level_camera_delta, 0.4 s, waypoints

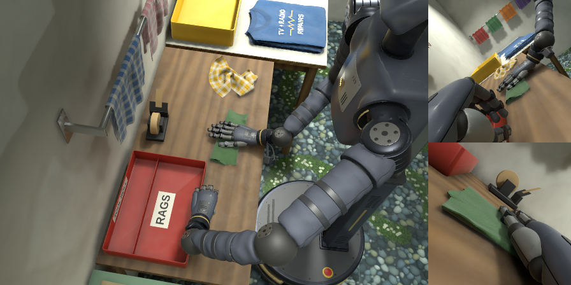R 103 1365 868, -47 88 12, -85 -48 22, 30, tips 56 104 74, 27 144 97, 4 153 102, -18 145 97, -40 123 85. L 34 1229 573, 11 87 49, -17 50 -85, 10, tips 15 -35 125, 21 -60 125, 4 -60 125, -13 -60 122, -28 -62 109. Base. Camera 2099, 3 84 54, 100 -3 0

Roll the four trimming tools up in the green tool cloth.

R500505501500500500499i500500500m500500500r500500500 L500500500500500500501t500500500i500501499m500500500r500500500l500499500
